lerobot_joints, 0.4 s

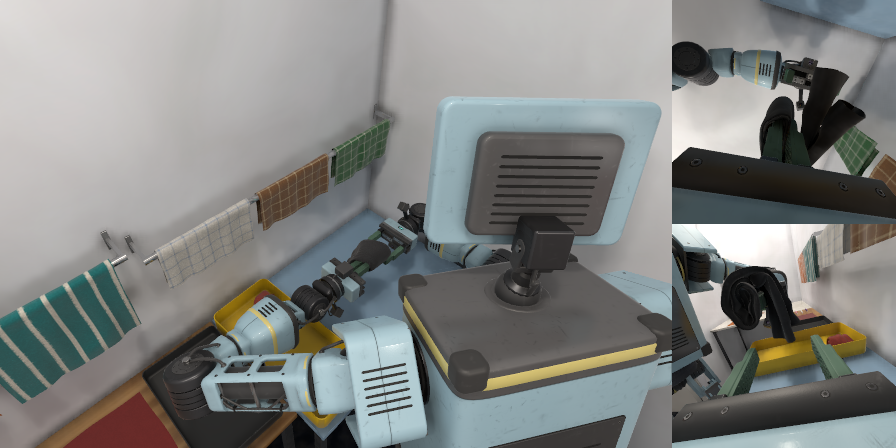R joints 74 -6 -34 36 114 -99 86, 495 87 203, -54 84 -1, 84 54 0, 71. L joints 58 71 -66 132 -107 -6 -10, 422 134 260, 52 -85 -4, 85 52 -2, 6. Torso joints 463. Base. Camera -264 391 1099, 70 -17 -70, -21 -98 2
{"right_j1.pos": 73.6, "right_j2.pos": -5.7, "right_j3.pos": -34.5, "right_j4.pos": 35.8, "right_j5.pos": 113.6, "right_j6.pos": -98.6, "right_j7.pos": 86.3, "right_grip.pos": 64, "left_j1.pos": 58.4, "left_j2.pos": 71.3, "left_j3.pos": -66.2, "left_j4.pos": 132.1, "left_j5.pos": -107.2, "left_j6.pos": -6.0, "left_j7.pos": -9.5, "left_grip.pos": 6, "t1.pos": 463.0, "forward.pos": 0.0, "left.pos": 0.0, "turn_left.pos": 0.0}

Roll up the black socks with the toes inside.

{"right_j1.pos": 72.2, "right_j2.pos": -6.6, "right_j3.pos": -34.8, "right_j4.pos": 38.5, "right_j5.pos": 112.9, "right_j6.pos": -96.6, "right_j7.pos": 87.7, "right_grip.pos": 64, "left_j1.pos": 71.3, "left_j2.pos": 72.1, "left_j3.pos": -79.8, "left_j4.pos": 130.8, "left_j5.pos": -119.6, "left_j6.pos": -9.7, "left_j7.pos": 4.8, "left_grip.pos": 3, "t1.pos": 462.8, "forward.pos": 0.0, "left.pos": 0.0, "turn_left.pos": 0.0}
